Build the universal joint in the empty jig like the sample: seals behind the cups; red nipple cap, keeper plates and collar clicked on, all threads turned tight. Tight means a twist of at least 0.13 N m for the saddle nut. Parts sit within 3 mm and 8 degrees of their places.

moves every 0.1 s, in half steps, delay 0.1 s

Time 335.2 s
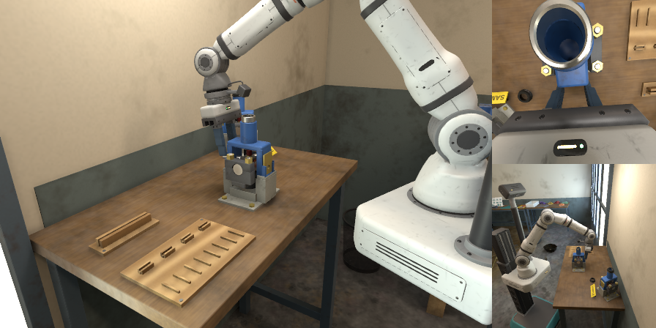C521 R485574461515598490446499416038e553470442

hold
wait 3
R500514500
R500502500
R500498500
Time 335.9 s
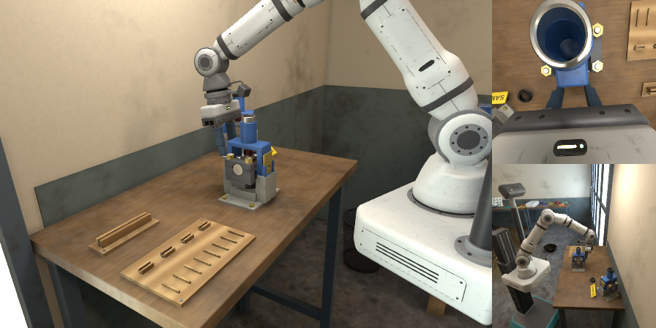C521 R485574461515598490446499416038e553470442

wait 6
R500496500
R500494500
hold
hold
hold
hold
hold
R500498500
R500500500
hold
R500500500500500500512
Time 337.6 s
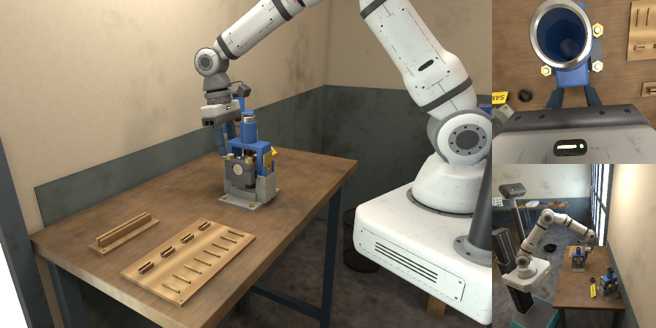C521 R485574461515598490446499416038e553470442

hold
hold
hold
hold
